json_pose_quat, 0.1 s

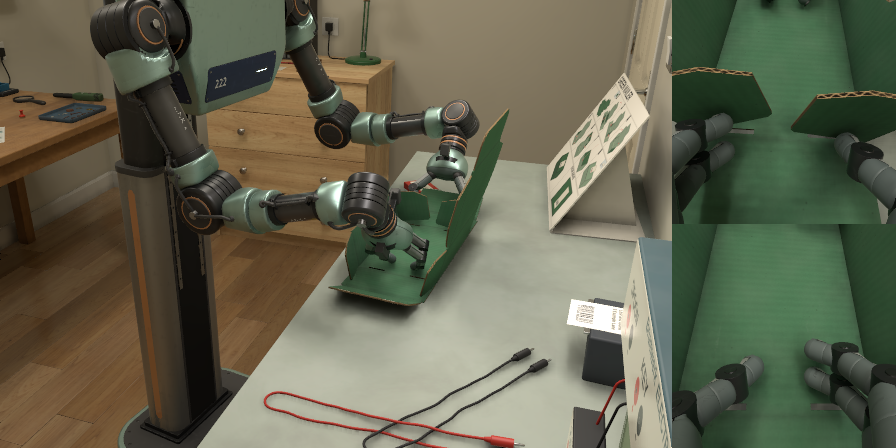R 497 -38 23, 2 67 -74, 99 10 12, 29, tips 0 -24 145, 12 23 147, -12 23 146. L 478 181 31, 6 -73 -69, -100 -8 0, 75, tips 0 47 145, 12 -45 146, -12 -45 146. Base. Camera 925 -1102 601, -43 81 -41, 88 47 0
{"right": {"position": [0.497, -0.038, 0.023], "rotation": [0.227, -0.608, -0.707, -0.281], "gripper": 0.029, "thumb": [0.000, -0.024, 0.145], "index": [0.012, 0.023, 0.147], "middle": [-0.012, 0.023, 0.146]}, "left": {"position": [0.478, 0.181, 0.031], "rotation": [0.269, 0.674, -0.623, 0.290], "gripper": 0.075, "thumb": [0.000, 0.047, 0.145], "index": [0.012, -0.045, 0.146], "middle": [-0.012, -0.045, 0.146]}, "base": [0.000, 0.000, 0.000]}

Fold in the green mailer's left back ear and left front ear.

{"right": {"position": [0.497, -0.039, 0.012], "rotation": [0.235, -0.613, -0.704, -0.270], "gripper": 0.035, "middle": [-0.012, 0.035, 0.150]}, "left": {"position": [0.481, 0.162, 0.027], "rotation": [0.273, 0.675, -0.618, 0.295], "gripper": 0.078, "thumb": [0.000, 0.048, 0.146], "index": [0.012, -0.047, 0.147]}}
